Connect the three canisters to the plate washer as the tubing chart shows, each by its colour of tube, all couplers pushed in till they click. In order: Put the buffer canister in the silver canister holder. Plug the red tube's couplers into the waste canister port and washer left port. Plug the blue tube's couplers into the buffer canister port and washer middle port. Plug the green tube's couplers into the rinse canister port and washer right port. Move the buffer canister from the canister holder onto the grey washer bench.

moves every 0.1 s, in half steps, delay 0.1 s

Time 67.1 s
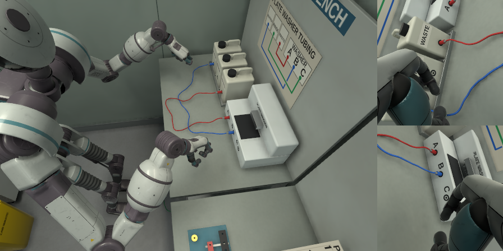C556 R519727360532591473565500576011t524536633i526581635m509554592e429731273 L497727525524591535418500557012t524464633i526419635m508446593e372739519

hold
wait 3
E499500
E489498
E467493
E436485
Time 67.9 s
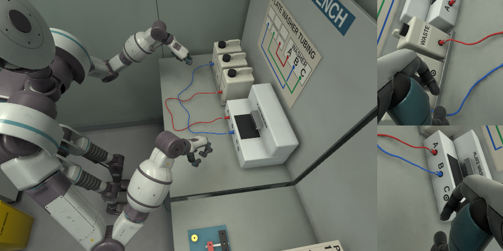C556 R519727360532591473565500576011t524536633i526581635m509554592e429731273 L497727525524591535418500557012t524464633i526419635m508446593e372739519

E403477
E374470
E352465
E338462
E333461
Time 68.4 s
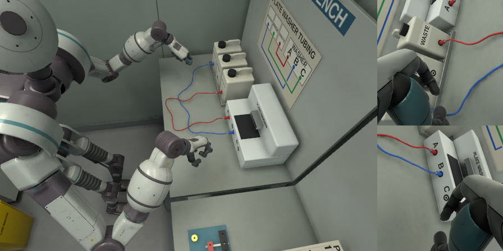C556 R519727360532591473565500576011t524536633i526581635m509554592e429731273 L497727525524591535418500557012t524464633i526419635m508446593e372739519

E338462
E353465
E376471
E407478
E443487
